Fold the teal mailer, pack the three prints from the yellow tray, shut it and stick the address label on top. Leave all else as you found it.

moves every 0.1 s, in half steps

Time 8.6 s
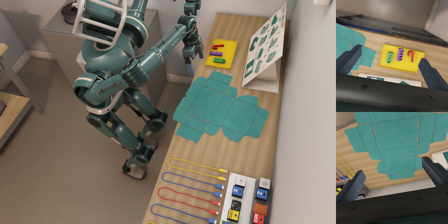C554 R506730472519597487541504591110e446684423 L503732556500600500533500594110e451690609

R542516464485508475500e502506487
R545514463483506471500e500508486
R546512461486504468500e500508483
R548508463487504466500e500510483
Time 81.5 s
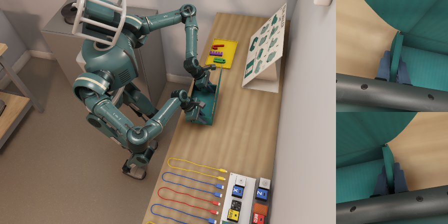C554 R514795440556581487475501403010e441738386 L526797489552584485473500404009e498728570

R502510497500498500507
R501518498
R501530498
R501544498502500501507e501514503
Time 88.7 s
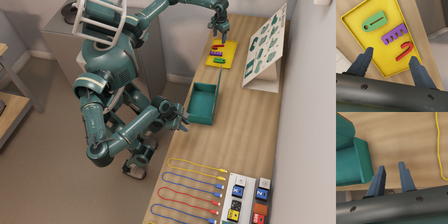C554 R490771418545589504477515404026e408727366 L542773567501600500458500591070e476720605

L499526555500586500500
L499522548500572500500
L498516538501556498500
L498508520501532498500
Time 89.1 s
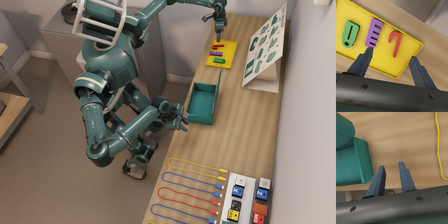C554 R490771418545589504477515404026e408727366 L541778577501600500511500599070e472723609

L499504504
hold
hold
L500522500500494500482
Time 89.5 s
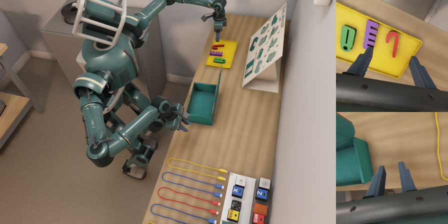C554 R490771418545589504477515404026e408727366 L541778578501600500516500599070e472723609

L500546500500488500500
L500566500501486503500
L500572500502488501500
L500566500500492500500
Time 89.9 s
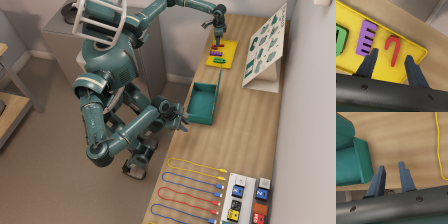C554 R490771418545589504477515404026e408727366 L541791578500600501507499600052e473726609

L500550500
L500526500
hold
L500500500
L500500500500500500475
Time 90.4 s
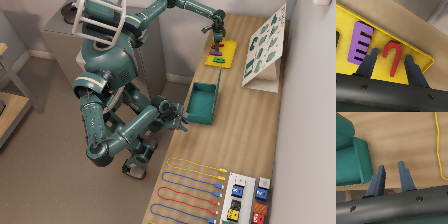C554 R490771418545589504477515404026e408727366 L541798578500600500506500600052e474728608

hold
hold
hold
hold
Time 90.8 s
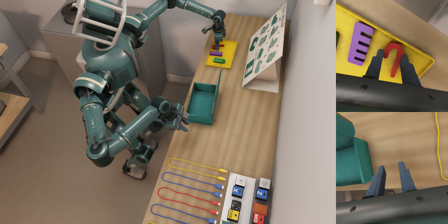C554 R490771418545589504477515404026e408727366 L541798578500600500506500600032e474728608

hold
hold
L500500500500500500493
L500500500500500500504
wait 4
L500480500
L497460493
L486444464500504500500
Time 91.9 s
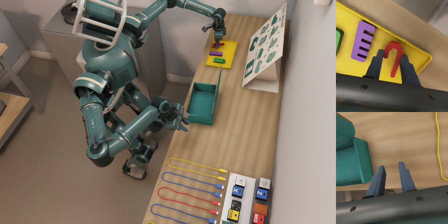C554 R490771418545589504477515404026e408727366 L541794577500600500505500600032e473727609

L475440431500508500500e503476495
L468448410500508500500
L462460396500508500500
L459472387499510502500
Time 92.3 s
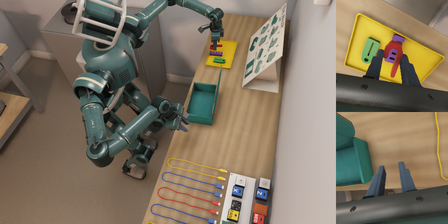C554 R490771418545589504477515404026e408727366 L534783559501600501511499599032e475723606

L456480380499510502500
L455486379499510502500
L455486379500510500500e542478446
L458486378500510500500e545472431
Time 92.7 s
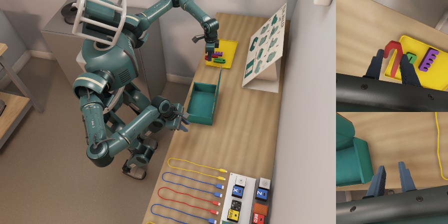C554 R490771418545589504477515404026e408727366 L524779532500600501519499598032e484719596

L458486378499510502500e544476426
L460490378e544482416
L464494376498504499500e540484406
L467498375498502499500e535488400
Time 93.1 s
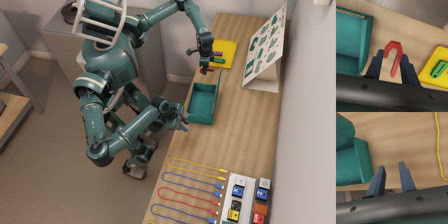C554 R490771418545589504477515404026e408727366 L516777505500600501524499597032e494714577

L469504376e529494394
L474528397e522506405
L482556424
L491580460
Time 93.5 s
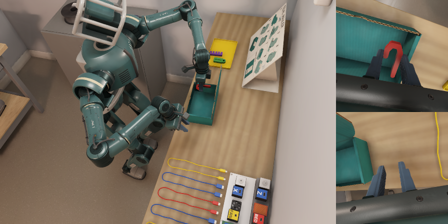C554 R490771418545589504477515404026e408727366 L510781484500600501524499597032e500715556

L498590489
L502572501
L503544502
L502518501
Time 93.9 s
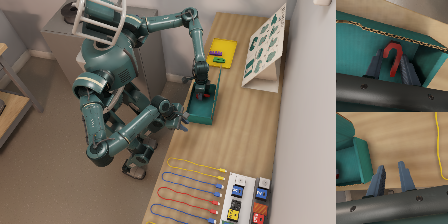C554 R490771418545589504477515404026e408727366 L509798481500600500524500597032e501723554

hold
L499500502
hold
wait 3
L502498501
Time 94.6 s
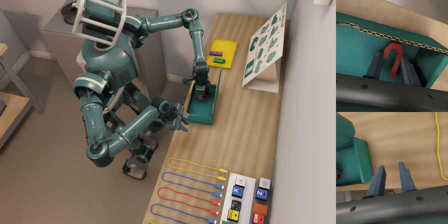C554 R490771418545589504477515404026e408727366 L509799481500600500524500597032e501724554

hold
hold
hold
L500500500500500500512
hold
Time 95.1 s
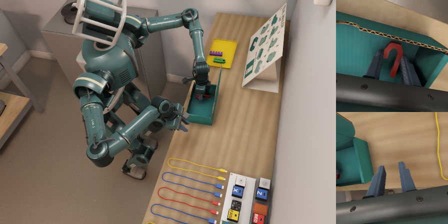C554 R490771418545589504477515404026e408727366 L509799481500600500524500597033e501723554

hold
hold
L499486502
L498462499
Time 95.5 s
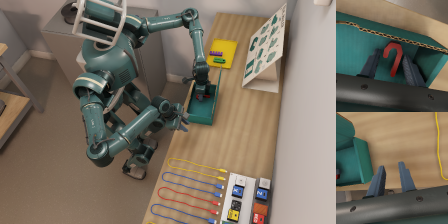C554 R490771418545589504477515404026e408727366 L509797481500600500524500597044e501723554

L498436499
L498416499
L504416529500500500520
L512436584e482468582
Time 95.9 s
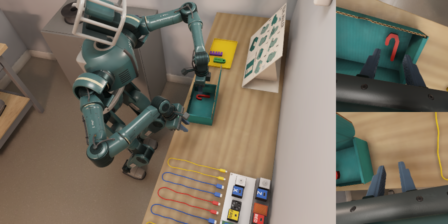C554 R490771418545589504477516404026e408727366 L510781484501600500524500597044e499716558

L522462620e474482608
L525484622e469498605
L529496617502498501500
L532500615
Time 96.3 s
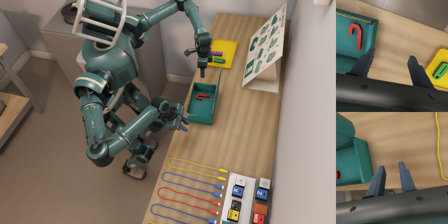C554 R490771418545589504477515404026e408727366 L515776509500600500524500597064e492714582

L535502614
L540504611500498500500
L547506608e460512558
L550506607502498501500
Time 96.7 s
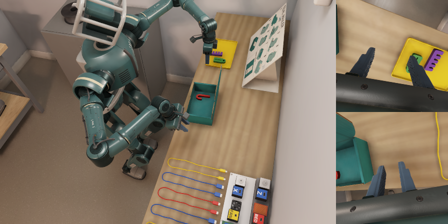C554 R490771418545589504477515404026e408727366 L524776534500600499523501597064e483718598

L550506607
L550508607501498498500
L547508598501498498500
L538506579
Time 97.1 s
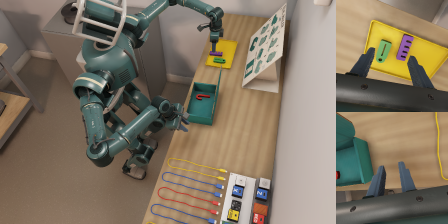C554 R490771418545589504477515404026e408727366 L534778555500600500521500598064e476722605

L525502551
L511500522
hold
hold
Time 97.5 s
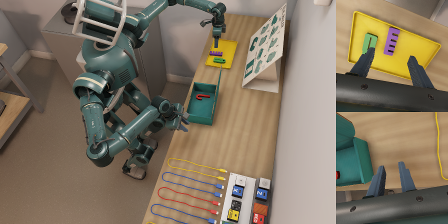C554 R490771418545589504477515404026e408727366 L538778564500600500521500598064e475722606

hold
hold
L499500497
hold
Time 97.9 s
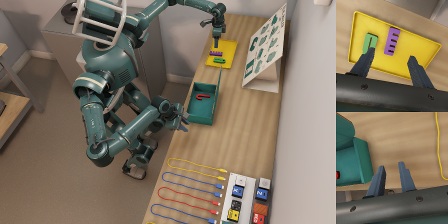C554 R490771418545589504477515404026e408727366 L538778564500600500521500598064e475722606

hold
hold
L501524498500506500483
L501548498500510500500
L503566499500512500500e505510496
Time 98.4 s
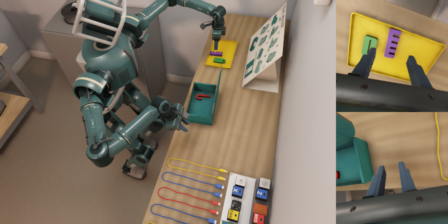C554 R490771418545589504477515404026e408727366 L538783563500600500525500597055e476724606

L503572499500512500500e506508495
L501564498500508500500
L500550500
L500528500
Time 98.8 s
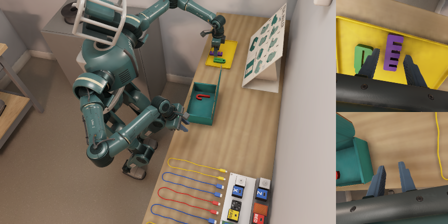C554 R490771418545589504477515404026e408727366 L539797563500600500531500595047e478726605

hold
hold
L500498500500500500476
hold
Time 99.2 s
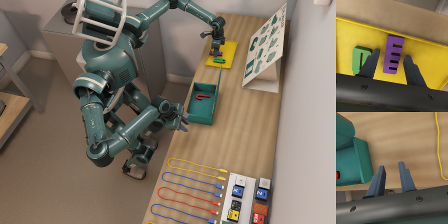C554 R490771418545589504477515404026e408727366 L539798563500600500531500595042e478726605

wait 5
L500500500500500500493
L500500500500500500504
hold
hold
hold
hold
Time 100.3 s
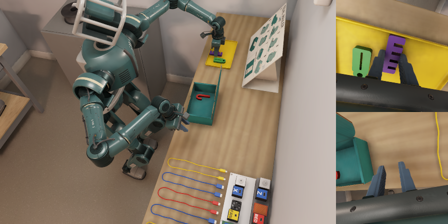C554 R490771418545589504477515404026e408727366 L539798563500600500531500595027e478726605

L500482500
L499460494
L488442468500498500500
L476434437
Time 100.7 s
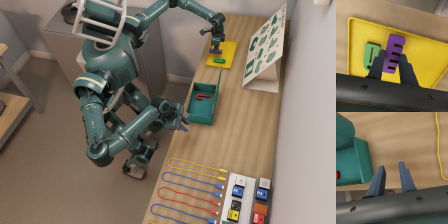C554 R490771418545589504477515404026e408727366 L537789558500600500530500595027e477725605

L465442413500496500500
L458458398
L455472389500496500500e535478456
L454480383500496500500e538476448
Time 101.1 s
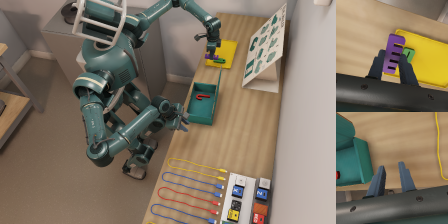C554 R490771418545589504477515404026e408727366 L529781539501600501528499596027e483720598

L455482382499496502500e540476438
L455484382499496502500e542478429
L461488381500496500500e541480419
L465492378e539484408
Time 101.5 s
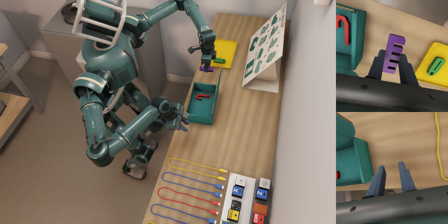C554 R490771418545589504477515404026e408727366 L518777509500600501524499597027e492715583

L469498376e535488400
L472500376e529492391
L473500374e520494390
L473500377e512498387
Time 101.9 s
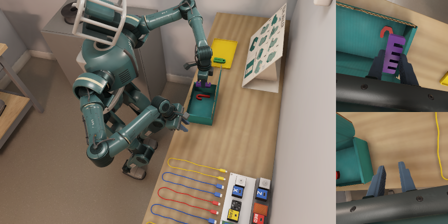C554 R490771418545589504477515404026e408727366 L512777482500600501524499597027e499713558

L473500377e504504386
L473504381e494506389
L477528399e490518406
L485558427e491530426
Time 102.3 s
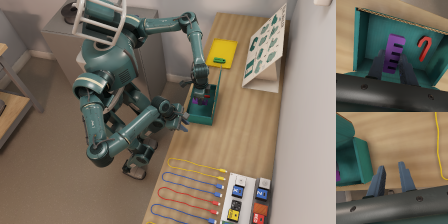C554 R490771418545589504477515404026e408727366 L506781458500600501524499597027e498715534

L495582462e497544459
L500588490e503548482
L503570502
L503544502
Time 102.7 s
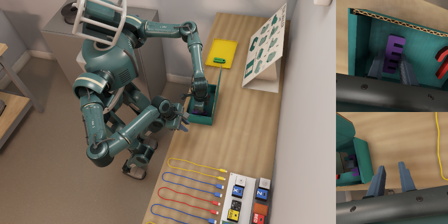C554 R490771418545589504477515404026e408727366 L506797455500600500524500597027e498724528

L502520501
hold
hold
L499502502500500500512
hold
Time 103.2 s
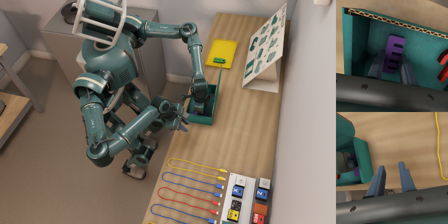C554 R490771418545589504477515404026e408727366 L506799455500600500524500597030e498725527

hold
hold
L500486500
L501460498
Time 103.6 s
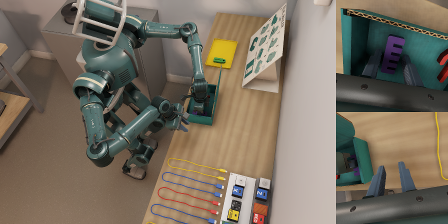C554 R490771418545589504477515404026e408727366 L506799455500600501524499597039e498725528

L501434498
L500416500
L504424529500500500525
L510454577
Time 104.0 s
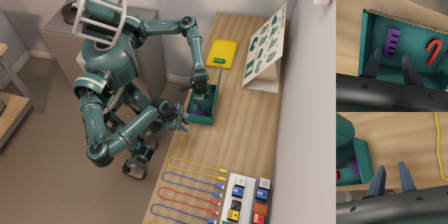C554 R490771418545589504477515404026e408727366 L506784455500600500525500597039e498717532

L516480613
L518486625e504484624
L517486623e493482619
L517486623
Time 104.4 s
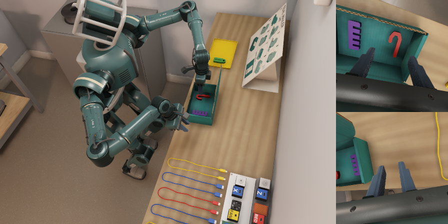C554 R490771418545589504478515404026e408727366 L510778483501600500524500597064e499713557

L520490623
L525496622502504501500
L532500619502508501500
L535500614500508500500
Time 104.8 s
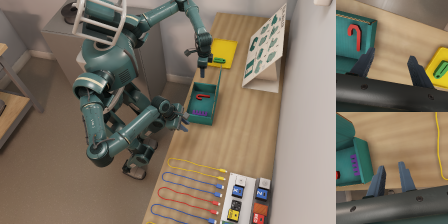C554 R490771418545589504477515404026e408727366 L515776510500600500527500596064e492715582

L545502611500506500500e460510575
L559504604502506501500
L569508597502506501500
L576510594501506498500
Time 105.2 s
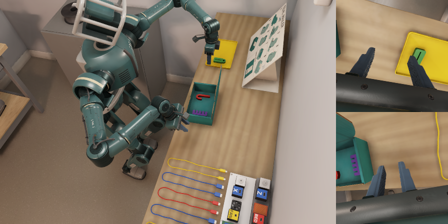C554 R490771418545589504477515404026e408727366 L526777530500600500531500595064e485718595

L571508583501506498500
L558506567501506498500
L538506543
L516502519
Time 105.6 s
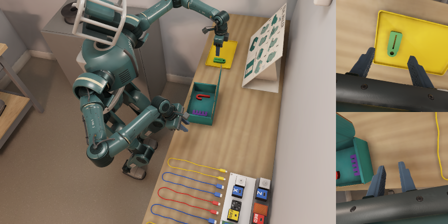C554 R490771418545589504477515404026e408727366 L540779548500600500536500593064e483720598

hold
hold
L500500500
L500512500500500500486
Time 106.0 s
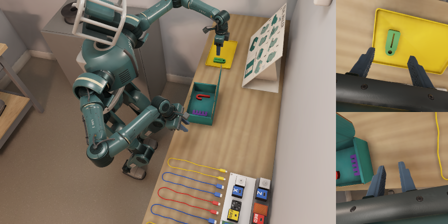C554 R490771418545589504477515404026e408727366 L541778548500600500535500593064e483720598

L501534498
L503556499e506510495
L503570499
L500570500
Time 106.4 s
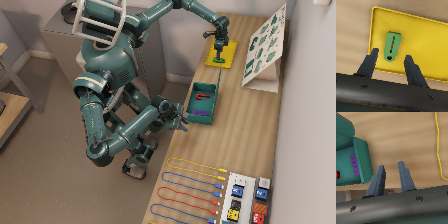C554 R490771418545589504477515404026e408727366 L541787548500600500536500593050e484723597

L502560501
L502538501
L500516500
L498502499500502500500
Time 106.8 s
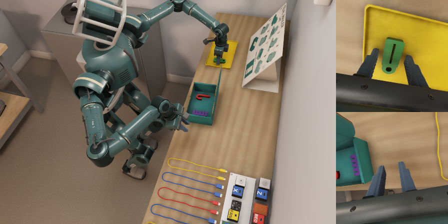C554 R490771418545589504477515404026e408727366 L541799548500600500535500593050e485726596

hold
L500500500500500500476
hold
hold
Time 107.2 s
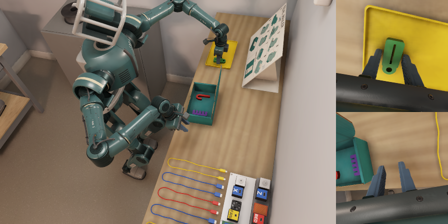C554 R490771418545589504477515404026e408727366 L541799548500600500536500593035e485726596

hold
hold
hold
L500500500500500500493
hold
L500500500500500500504
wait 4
L500480500
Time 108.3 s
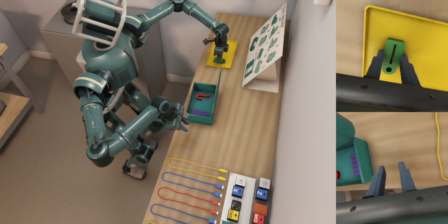C554 R490771418545589504477515404026e408727366 L541798548500600500536500593031e485726596

L498458496
L482438473500496500500
L465428445500492500500
L451438420499492502500e512470479
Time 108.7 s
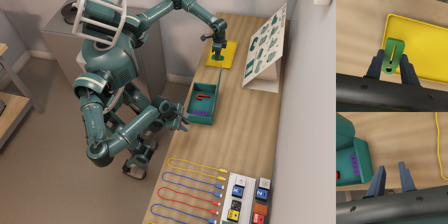C554 R490771418545589504477515404026e408727366 L536784540501600500532500595031e485722596

L441456406501490503500e516468470
L434468398502490501500
L435476394500492500500
L445482386499494502500
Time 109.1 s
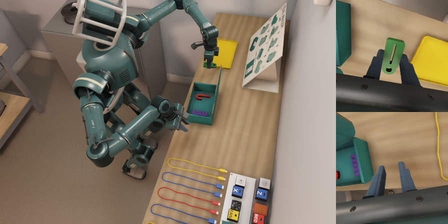C554 R490771418545589504477515404026e408727366 L522778517500600501526499597031e490716587

L458488378499494502500
L472496376e536484399
L480500374e530486390
L484500372
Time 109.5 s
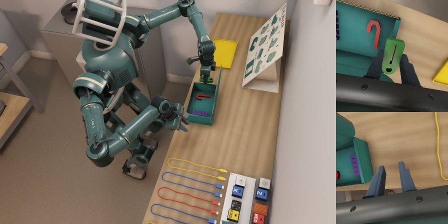C554 R490771418545589504477515404026e408727366 L516777490500600501524499597031e498713565

L484504375
L487528396
L490556423
L497580459
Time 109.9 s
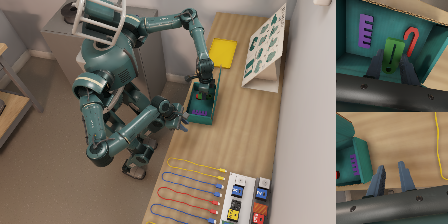C554 R490771418545589504477515404026e408727366 L513785469499600501524499597031e500717543

L501590488
L503570502
L502542504
L502520501
